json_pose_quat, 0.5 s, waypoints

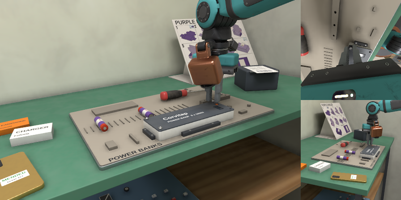R 466 -26 901, 1 0 -100, -91 -41 -1, 13. Camera 25 431 1106, 82 -47 -32, -51 -86 -5
{"arm": {"position": [0.466, -0.026, 0.901], "rotation": [0.003, -0.840, 0.543, -0.003], "gripper": 0.013}}

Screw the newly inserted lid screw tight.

{"arm": {"position": [0.466, -0.026, 0.899], "rotation": [0.004, -0.993, 0.114, -0.001], "gripper": 0.000}}
